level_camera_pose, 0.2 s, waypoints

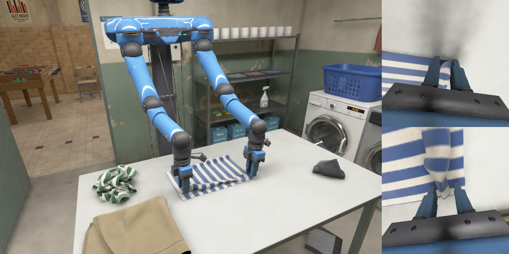R -49 606 769, 0 100 0, 40 0 -92, 36. L 264 612 877, -8 99 -7, 40 -3 -92, 24. Base. Camera 1476, -1 39 92, 100 3 0
R488651442500600500540500408036 L566653469492599493540497408024 B500500500

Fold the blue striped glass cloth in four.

R488650442500600499540499408041 L566652469492599493540497408034
